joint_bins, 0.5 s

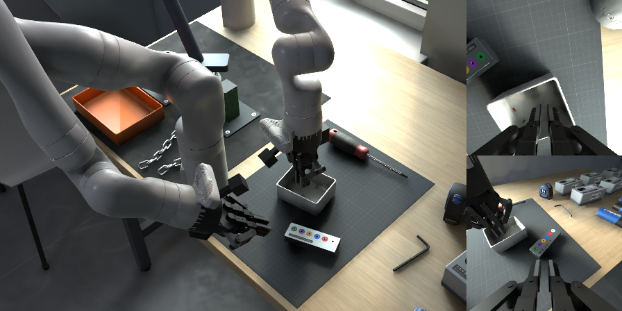R joints -138 49 -33 140 -26 33 152, 182 -487 89, 74 27 -62, 33 -95 -3, 11. L joints 70 66 -7 44 7 71 68, 261 -318 45, 0 0 -100, -59 80 0, 9. Camera 286 -1185 981, -13 69 -71, 99 11 -8

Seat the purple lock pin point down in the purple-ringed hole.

128 128 128 128 128 128 128 33 156 127 225 123 35 142 29 29
